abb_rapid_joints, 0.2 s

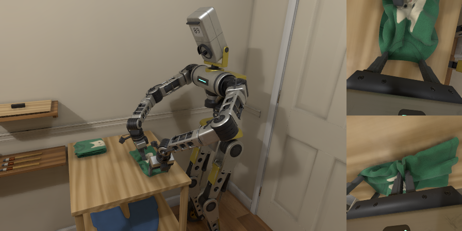R joints 66 -1 -88 50 79 -85 52, 460 14 817, -21 -1 -98, 0 -100 1, 8. L joints 71 46 -108 93 96 -41 -51, 419 144 797, 0 -44 -90, -100 -1 0, 81. Torso joints 459. Base. Camera 762 1076 1488, -38 -85 -36, -92 40 2
T_ROB_R: MoveAbsJ [66.2,-1.3,-88.0,50.0,79.2,-84.7,51.7], vmax, fine, tool0;
T_ROB_R: g_MoveTo 7.9;
T_ROB_L: MoveAbsJ [70.6,45.8,-107.5,92.6,96.4,-40.7,-51.5], vmax, fine, tool0;
T_ROB_L: g_MoveTo 81.0;
Set_torso [458.7];
Set_base [0.0,0.0,0.0];

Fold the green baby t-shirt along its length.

T_ROB_R: MoveAbsJ [65.8,-1.6,-88.0,49.2,79.1,-84.0,51.2], vmax, fine, tool0;
T_ROB_R: g_MoveTo 8.2;
T_ROB_L: MoveAbsJ [70.3,45.9,-107.5,92.0,96.9,-41.2,-52.1], vmax, fine, tool0;
